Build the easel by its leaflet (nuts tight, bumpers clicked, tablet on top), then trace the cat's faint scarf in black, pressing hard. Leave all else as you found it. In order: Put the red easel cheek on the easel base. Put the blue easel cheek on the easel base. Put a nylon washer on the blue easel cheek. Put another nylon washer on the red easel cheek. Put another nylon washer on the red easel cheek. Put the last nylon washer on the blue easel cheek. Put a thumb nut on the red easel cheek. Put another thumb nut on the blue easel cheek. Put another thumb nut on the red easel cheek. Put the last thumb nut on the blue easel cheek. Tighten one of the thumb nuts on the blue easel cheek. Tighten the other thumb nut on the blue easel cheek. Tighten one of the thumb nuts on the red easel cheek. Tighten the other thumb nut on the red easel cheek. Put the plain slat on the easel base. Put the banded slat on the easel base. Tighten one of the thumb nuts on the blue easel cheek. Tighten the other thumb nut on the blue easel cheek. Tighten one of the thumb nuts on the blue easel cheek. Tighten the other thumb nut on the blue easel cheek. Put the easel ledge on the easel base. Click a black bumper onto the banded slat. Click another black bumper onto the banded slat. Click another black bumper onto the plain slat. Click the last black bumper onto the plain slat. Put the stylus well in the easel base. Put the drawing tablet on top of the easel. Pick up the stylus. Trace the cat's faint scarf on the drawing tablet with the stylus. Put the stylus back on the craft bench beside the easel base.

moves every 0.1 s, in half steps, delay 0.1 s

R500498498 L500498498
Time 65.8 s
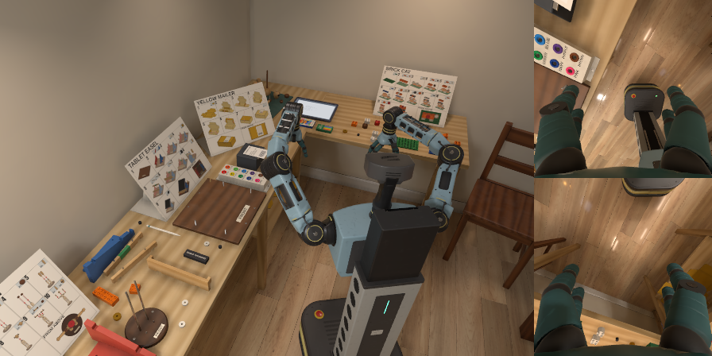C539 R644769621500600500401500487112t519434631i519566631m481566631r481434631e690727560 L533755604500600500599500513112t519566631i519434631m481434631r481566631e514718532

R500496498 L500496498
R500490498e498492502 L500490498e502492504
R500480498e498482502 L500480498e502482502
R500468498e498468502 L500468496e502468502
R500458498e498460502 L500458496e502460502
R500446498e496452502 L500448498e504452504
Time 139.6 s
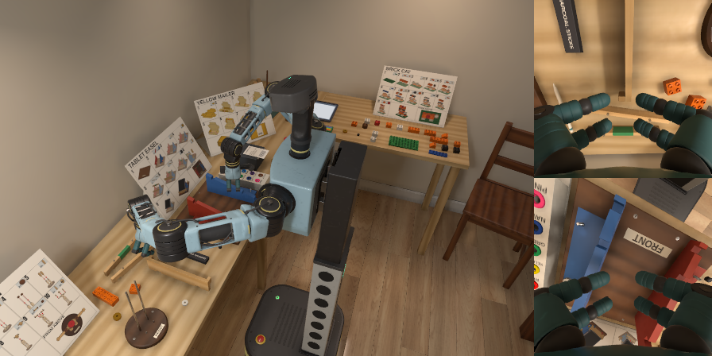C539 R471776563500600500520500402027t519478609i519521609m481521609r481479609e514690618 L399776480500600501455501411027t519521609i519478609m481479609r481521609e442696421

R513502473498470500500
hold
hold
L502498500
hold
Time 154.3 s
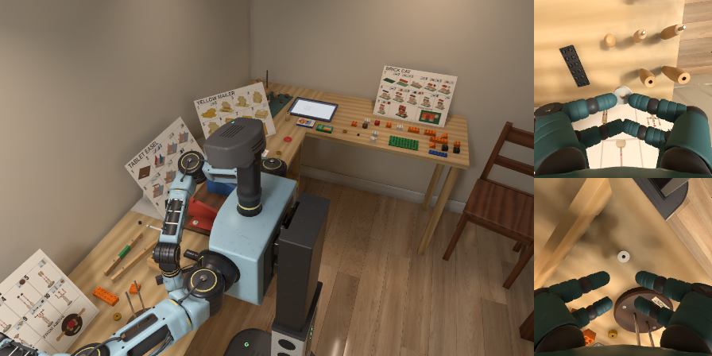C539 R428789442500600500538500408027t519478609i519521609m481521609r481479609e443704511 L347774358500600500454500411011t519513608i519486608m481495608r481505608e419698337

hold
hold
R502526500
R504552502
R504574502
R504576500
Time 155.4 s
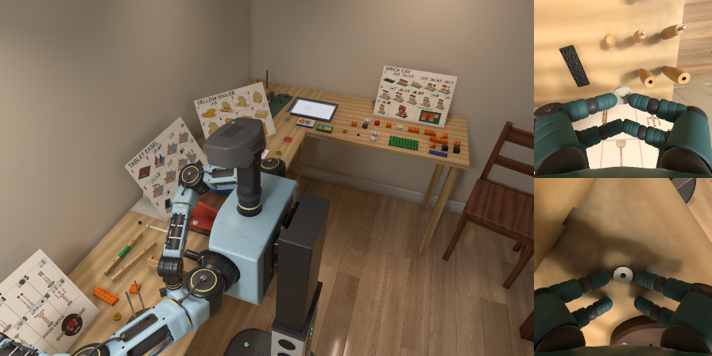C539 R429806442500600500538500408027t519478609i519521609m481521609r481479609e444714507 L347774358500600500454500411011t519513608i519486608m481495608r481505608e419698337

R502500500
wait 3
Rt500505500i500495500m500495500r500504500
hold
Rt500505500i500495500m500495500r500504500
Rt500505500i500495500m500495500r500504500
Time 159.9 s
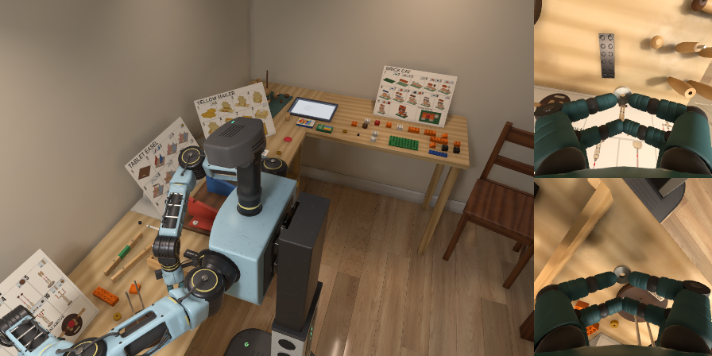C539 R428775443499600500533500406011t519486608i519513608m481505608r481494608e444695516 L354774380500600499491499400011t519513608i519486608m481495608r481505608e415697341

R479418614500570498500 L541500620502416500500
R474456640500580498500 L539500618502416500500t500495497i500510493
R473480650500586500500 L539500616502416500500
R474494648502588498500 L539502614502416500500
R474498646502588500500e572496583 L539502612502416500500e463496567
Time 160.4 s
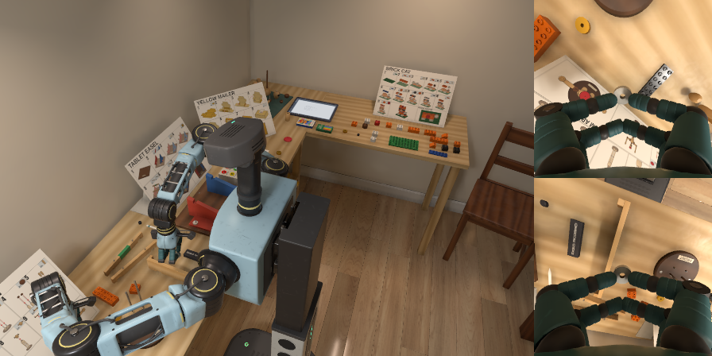C539 R424761465500600499487499401011t519486608i519513608m481505608r481494608e454689534 L361775403500600499545499411011t519513608i519486608m481495608r481505608e409696348

R474500642502590498500e569498571 L541502617502416500500
R474498642502590500500e570498563 L541502620502418500500
R474500640502590500500e567502555 L544502627502418500500
R474500642502588500500e564502546 L544502631502420500500
R472500646502588500500 L544502629502428500500
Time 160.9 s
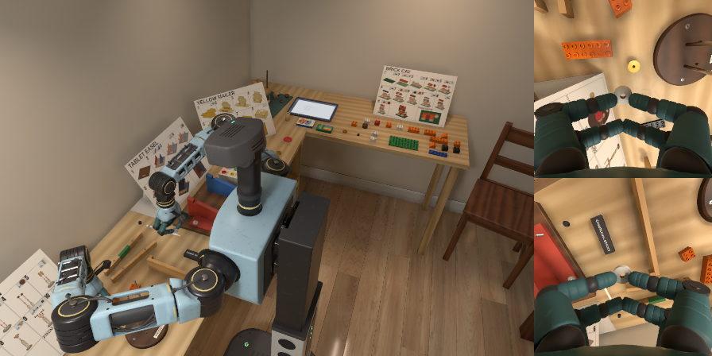C539 R417761498500600499425499434011t519486608i519513608m481505608r481494608e472689551 L370776431500600499591500458011t519513609i519486608m481495608r481505608e401695368

R471498650502588500500 L539502618502440500500
R471498654502584500500 L528500579502462500500
R471500654502580500500 L516500540
R472500646502568500500e525506512
R475498628502556500500e510502505
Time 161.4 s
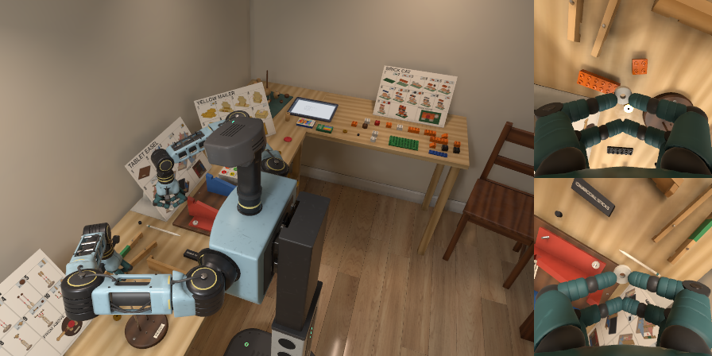C539 R411761530500600499401500489011t519486608i519513608m481505608r481494608e481691557 L376776450500600499599500490011t519513609i519486608m481495608r481505608e399696380

R484498587504536500500
L500498498500500500500
hold
R500498500502500502500 L502498498
hold
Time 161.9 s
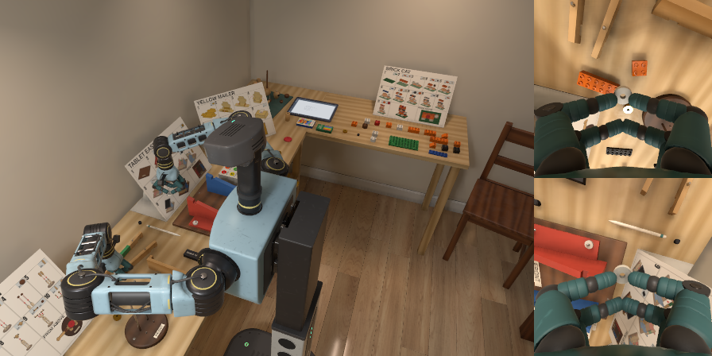C539 R408761544500600500401500510011t519486608i519513608m481505608r481494608e482691557 L376776450500600500600500490011t519513609i519486608m481495608r481505608e399696381

hold
hold
R502498496
R501498494 L498500496
hold
hold
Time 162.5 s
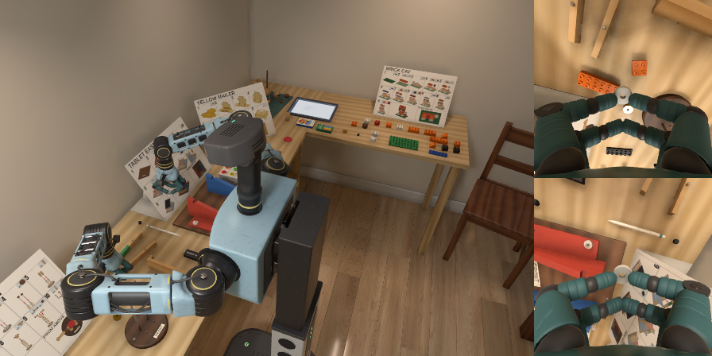C539 R408761544500600500400499510011t519486608i519513608m481505608r481494608e482691558 L376776449500600500599500490011t519513609i519486608m481495608r481505608e399696380

hold
L502500498
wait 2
B497498498
B489493491
R504498498 B477486482
B464480473
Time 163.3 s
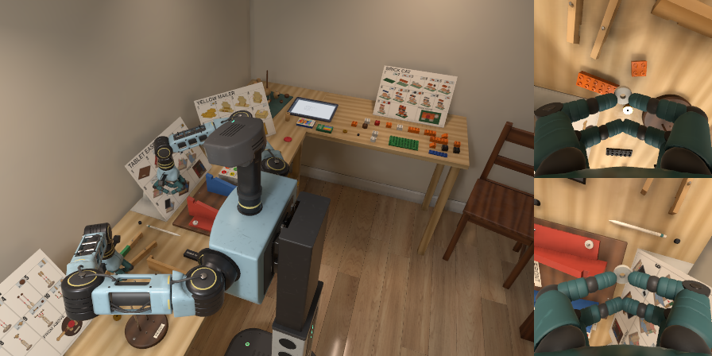C539 R411762546500600501401500511011t519486608i519513608m481505608r481494608e490691559 L378777451501600500599499489011t519513609i519486608m481495608r481505608e403696384

B454474465
B447470459
B444468457
B444469457
B448471459
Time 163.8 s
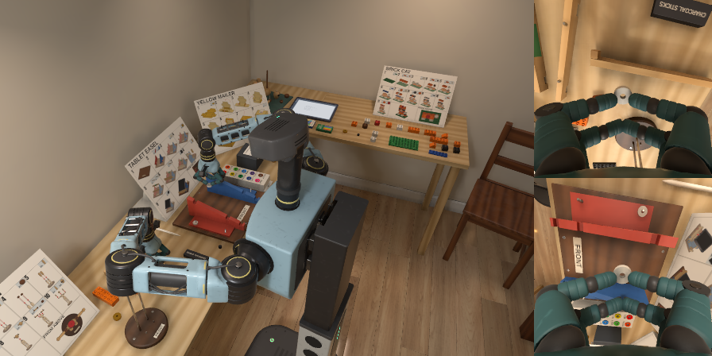C539 R457761561499600500403499524011t519486608i519513608m481505608r481494608e538691563 L412776472500600500597500475011t519513609i519486608m481495608r481505608e427696402

B454474464
B464479472
B475485481
B488492490
Ri500491494r500509494
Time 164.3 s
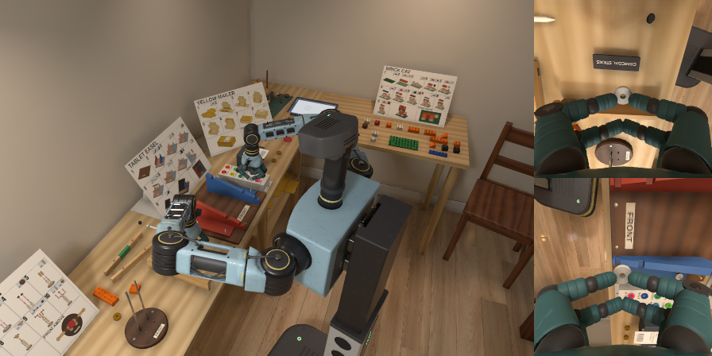C539 R493761568499600500406499534011t519486608i519513608m481505608r481494608e567691562 L438776484500600500594500466011t519513609i519486608m481495608r481505608e443696412

hold
hold
hold
hold
Lt500494496i500509494
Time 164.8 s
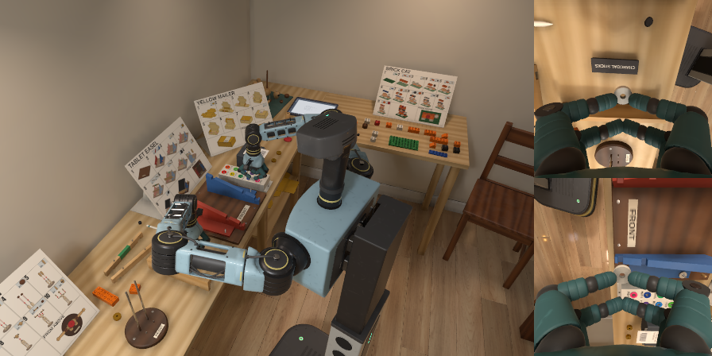C539 R492761568500600500406500534011t519486608i519513608m481505608r481494608e568691563 L438776484500600500594500465011t519513609i519486608m481495608r481505608e443696412

hold
hold
R496520520
R494542544
R489570571
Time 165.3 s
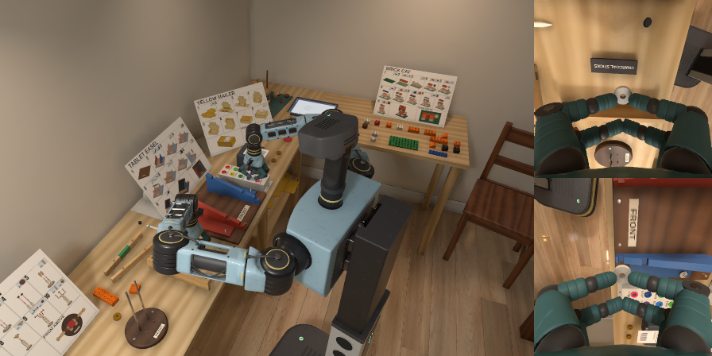C539 R492763570500600500406500534011t519486608i519513608m481505608r481494608e566692562 L438776484500600500594500465011t519513609i519486608m481495608r481505608e443696412

R485588587
R485598591
R486602585502502500500
R490596563
R494584540
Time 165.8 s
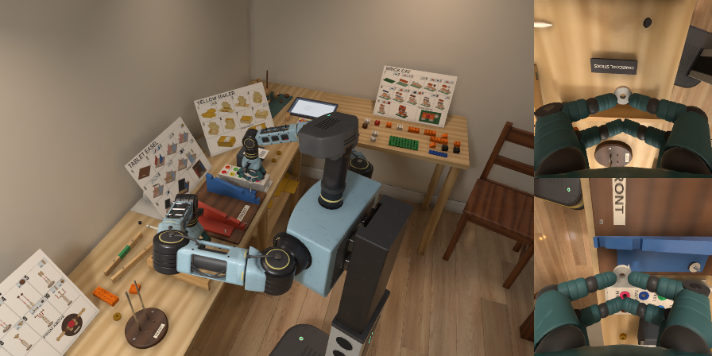C539 R488782588501600499406501535011t519486608i519513608m481505608r481494608e555704559 L438776484500600500594500465011t519513609i519486608m481495608r481505608e443696412

R500556518
R501528506
hold
hold
hold
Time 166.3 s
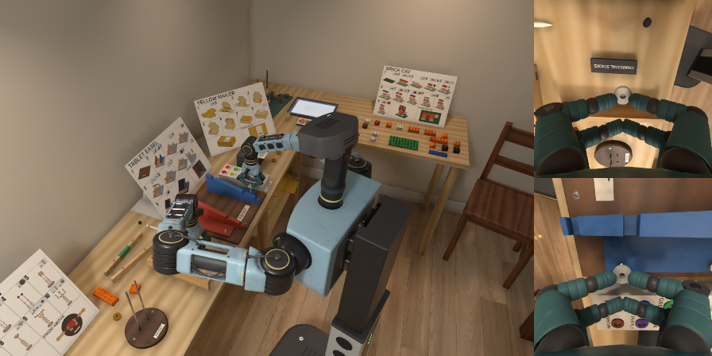C539 R488791591500600500406500535011t519486608i519513608m481505608r481494608e552709557 L438776484500600500594500465011t519513609i519486608m481495608r481505608e443696412

hold
R502502498500500502500
R504508498
R504512498
R504512498500500502500
R502512498e488504495
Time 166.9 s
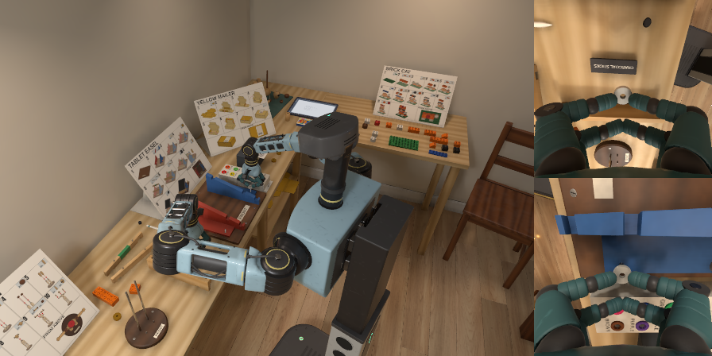C539 R488793592499600500406499535011t519486608i519513608m481505608r481494608e552710557 L438776484500600500594500465011t519513609i519486608m481495608r481505608e443696412

R502512498
R502512498
R502498496
hold
hold
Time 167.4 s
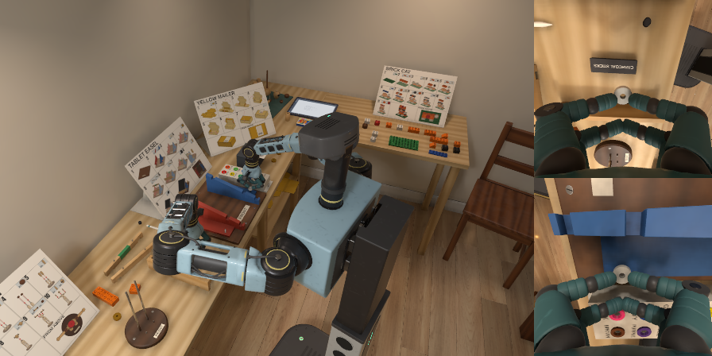C539 R488795591499600500406499535011t519486608i519513608m481505608r481494608e551710557 L438776484500600500594500465011t519513609i519486608m481495608r481505608e443696412

hold
hold
hold
R502490498
R502484498
hold
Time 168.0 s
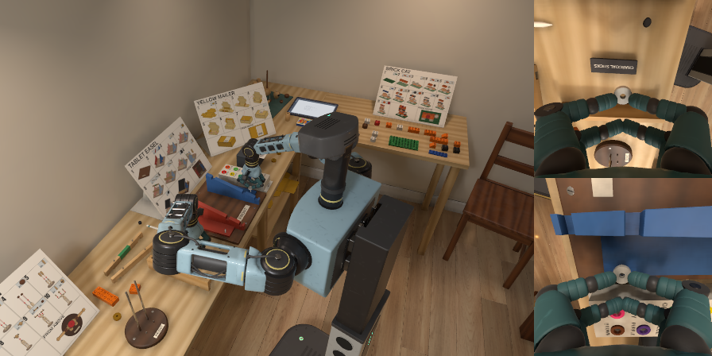C539 R488794592499600500406499535011t519485608i519513608m481505608r481494608e552709557 L438776484500600500594500465011t519513609i519486608m481495608r481505608e443696412

hold
hold
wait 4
R502496496
hold
hold
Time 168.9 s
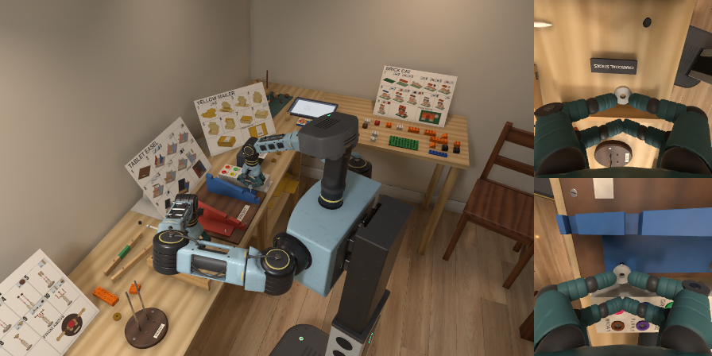C539 R488792591499600500406499535011t519485608i519513608m481505608r481494608e552708558 L438776484500600500594500465011t519513609i519486608m481495608r481505608e443696412

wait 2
R502502498498500500500
R502504498
R502508498
R502508498
hold
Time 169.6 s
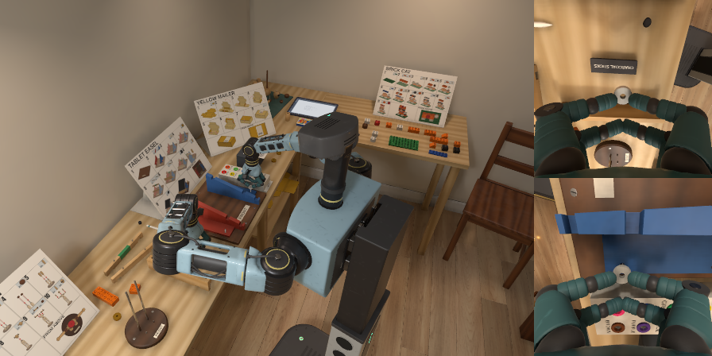C539 R488794592499600499406499535011t519485608i519513608m481505608r481494608e551709557 L438776484500600500594500465011t519513609i519486608m481495608r481505608e443696412

R500502496
hold
hold
R503498494
hold
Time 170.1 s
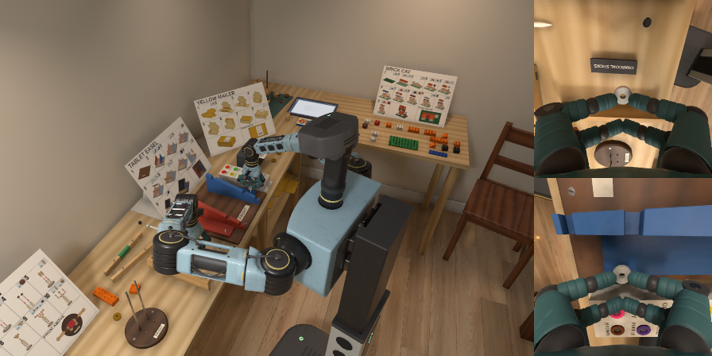C539 R488794592499600499406499535011t519485608i519513608m481505608r481494608e551710557 L438776484500600500594500465011t519513609i519486608m481495608r481505608e443696412

R504500496
hold
R504500500
hold
hold
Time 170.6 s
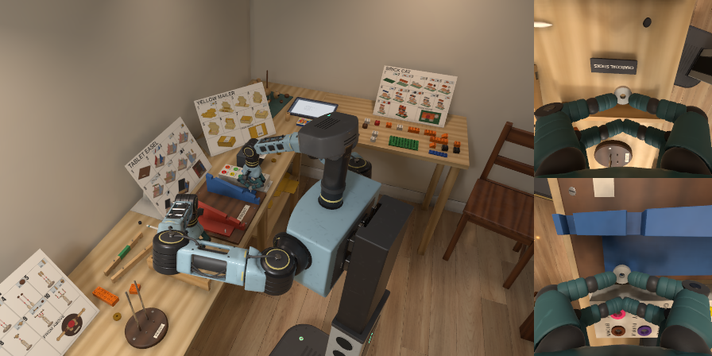C539 R489794591499600499406499535011t519485608i519513608m481505608r481494608e552710557 L438776484500600500594500465011t519513609i519486608m481495608r481505608e443696412

R500498498
R500500498
hold
R500500496
R502502496
R502506496
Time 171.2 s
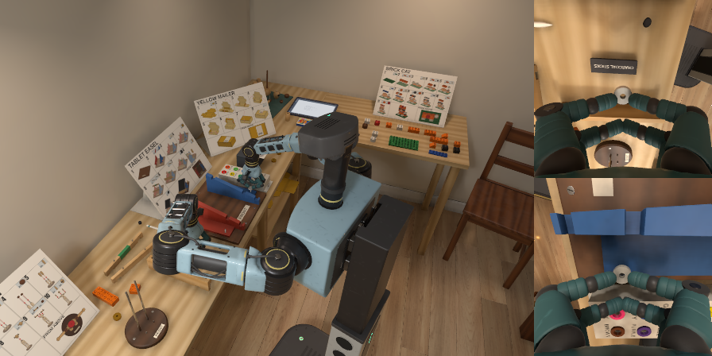C539 R488795592499600499406499535011t519485608i519513608m481505608r481494608e551710557 L438776484500600500594500465011t519513609i519486608m481495608r481505608e443696412

R502510496 Lt500494495i500508495
R502510498
R502512498
R502512498
hold
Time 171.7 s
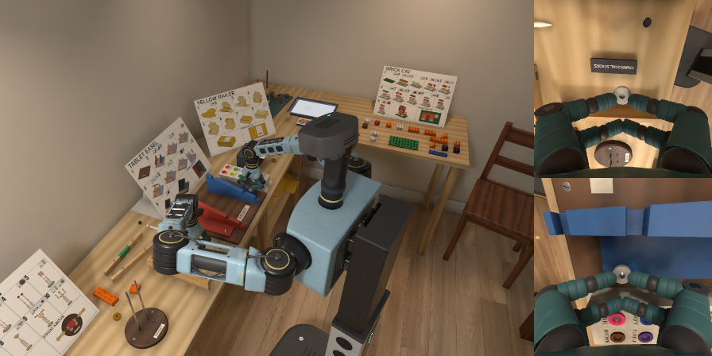C539 R488797591499600499406499535011t519485608i519513608m481505608r481494608e551711556 L438776484500600500594500465011t519513607i519485609m481495608r481505608e443696412

Lt500495497i500510493
hold
hold
Rt500503498i500495496m500495496r500505496
Rt500501500i500499500m500499500r500501500
Rt500498500i500502500m500502500r500498500
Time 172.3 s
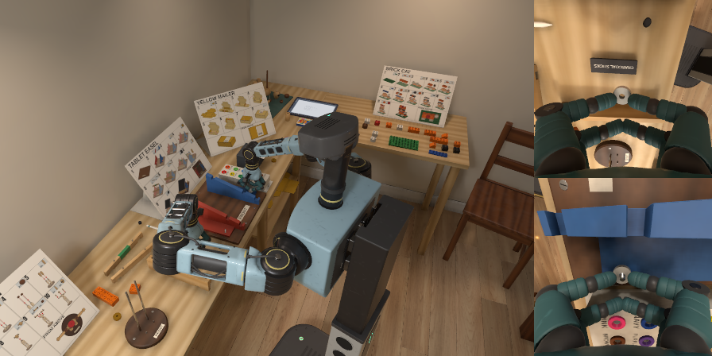C539 R488798591499600499406499535011t519485608i519513608m481505608r481494608e550712556 L438776484500600500594500465011t519513607i519485609m481495608r481505608e443696412

Rt500496500i500504500m500504500r500496500
Rt500494500i500506500m500509499r500491499
Rt500498501i500504501m500511500r500490500
Rm500510501r500491500
Ri500501501
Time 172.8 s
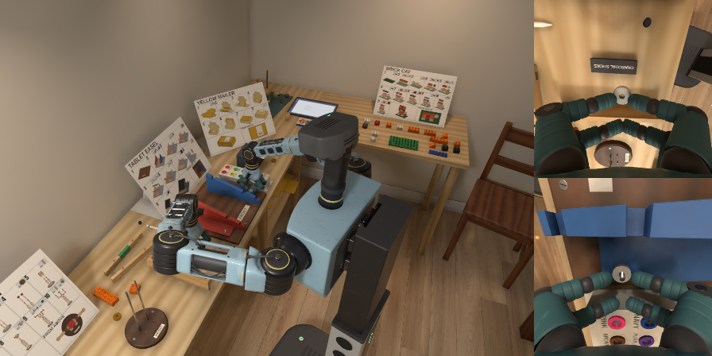C539 R488798591499600499406499535021t519481609i519518608m481514608r481485609e550712556 L438776484500600500594500465011t519513607i519485609m481495608r481505608e443696412

Rr500496500
Lt500495498i500510491
Rt500499500
Ri500501500r500499501
Rr500500501
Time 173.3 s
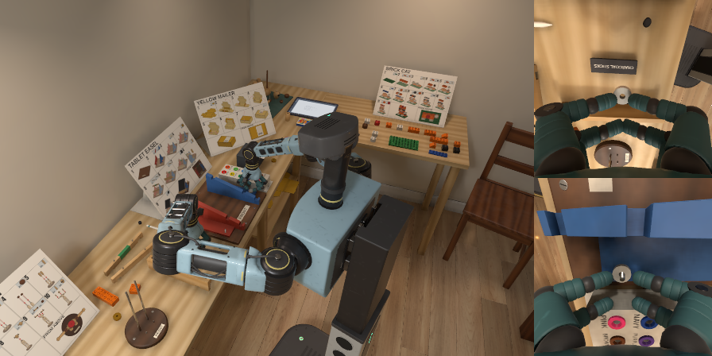C539 R488798591499600499406499535020t519482609i519518609m481519609r481480609e550712556 L438776484500600500594500465011t519513608i519486608m481495608r481505608e443696412

Li500509494
L502500500
R507478495r500501500 L515502515
R513454489 L528508539
R532428477 L548514567
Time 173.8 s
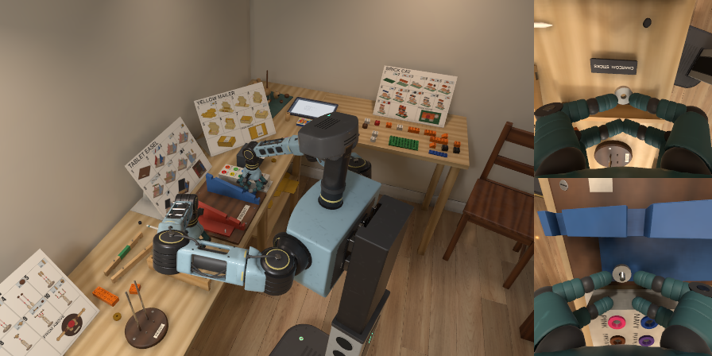C539 R489797591499600499406499535022t519481609i519519609m481519609r481480609e552710557 L439777486500600500594500465011t519514609i519487607m481495608r481505608e443697414

R556416461 L564518587t500493495i500508495
R577414447 L574520602e540526602
R588420438498500498500e612444521 L580522606e552526608
R586428438 L576528604502502500500e562528607
R576438443 L571536595
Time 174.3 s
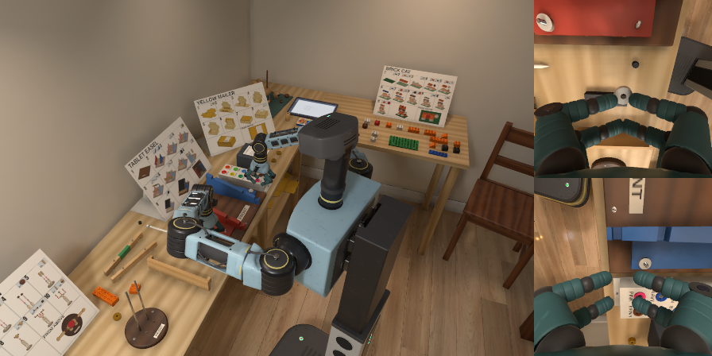C539 R501780583498600500406498535022t519481609i519519609m481519609r481481609e575698564 L452781505500600499594499465011t519514609i519487607m481495608r481505608e452702435

R552458457 L553548573
R529478475 L536554548
L518544524
hold
hold
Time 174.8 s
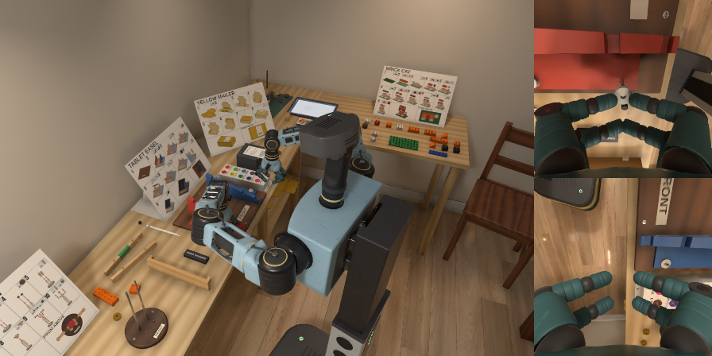C539 R510774576499600499406499535022t519481609i519519609m481519609r481481609e583696564 L461790518501600499594499465011t519514609i519486608m481495608r481505608e462709446

L500500496
hold
hold
Lt500493495i500508496
hold
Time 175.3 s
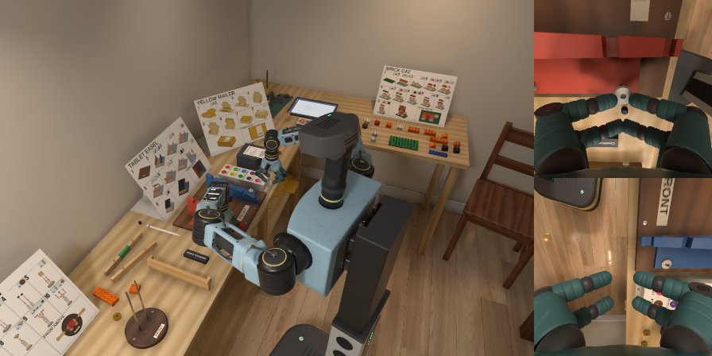C539 R510774576499600499406500535022t519481609i519519609m481519609r481481609e583696564 L461791518500600500594499465011t519514609i519486608m481495608r481505608e462709446

hold
L500500496
L500506498t500495496i500510493
L500510498
L500512498
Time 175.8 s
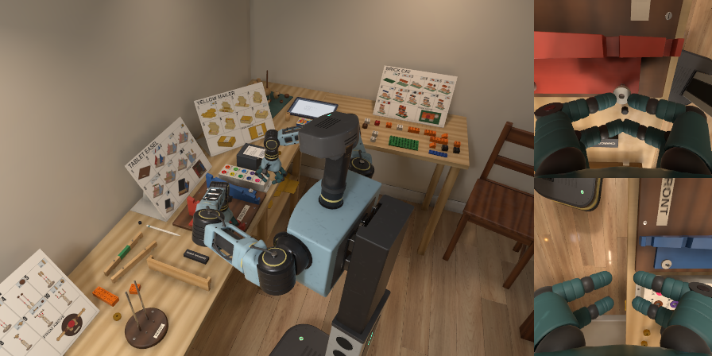C539 R510774576499600499406500535022t519481609i519519609m481519609r481481609e583696564 L461792518501600500594499465011t519512608i519485610m481495608r481505608e462710446

L500512496500500502500
L500514496
L502514496
L502514496
L500498496
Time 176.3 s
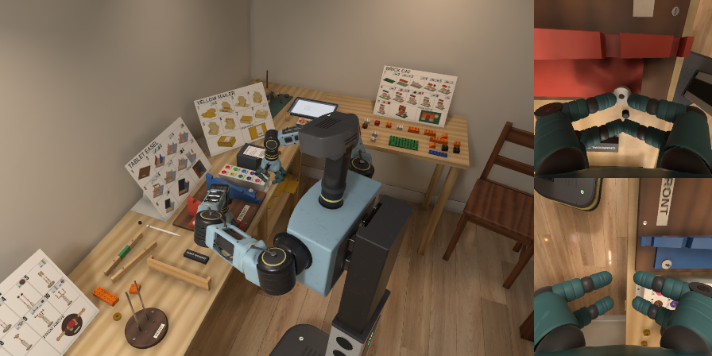C539 R510774576499600499406500535022t519481609i519519609m481519609r481481609e583696564 L461794518500600499594500465011t519512607i519485610m481495608r481505608e463711447

Lt500497500i500511491
hold
hold
hold
hold
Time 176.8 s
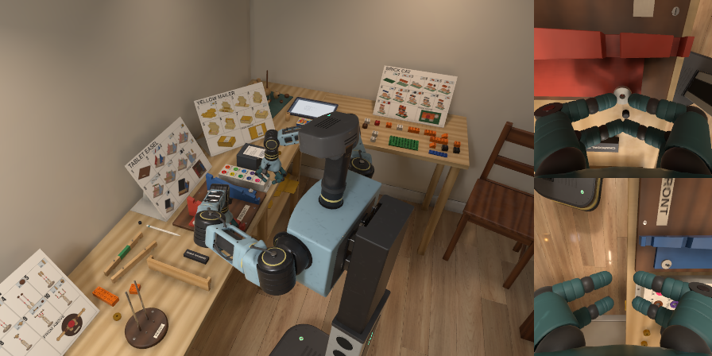C539 R510774576499600499406500535022t519481609i519519609m481519609r481481609e583696564 L461794518500600500594500465011t519513608i519486608m481495608r481505608e462711446

L502492498t500494496i500509494
L502488498
L502486498
hold
hold
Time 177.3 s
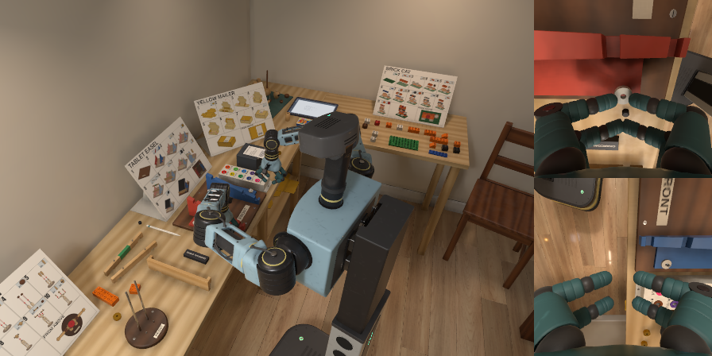C539 R510774576499600499406500535022t519481609i519519609m481519609r481481609e583696564 L461793518500600500594500465011t519514609i519486607m481495608r481505608e462711446

hold
hold
L500500496500500498500
L502504496
L502506496498500498500
L502508496
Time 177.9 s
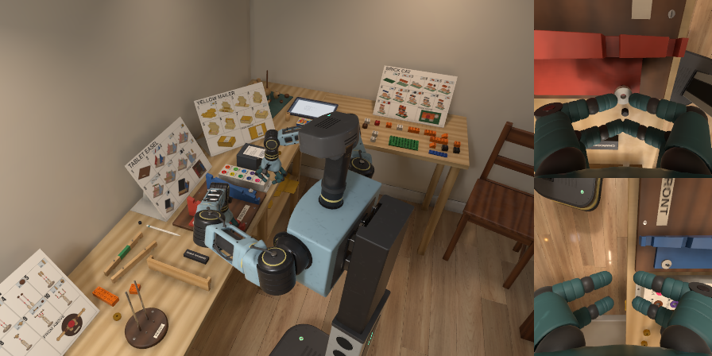C539 R510774576499600499406500535022t519481609i519519609m481519609r481481609e583696564 L461793518501600499594499465011t519514609i519486607m481495608r481505608e462711446

L500506496
L500504496
Lt500493495i500508495
L498500496
hold
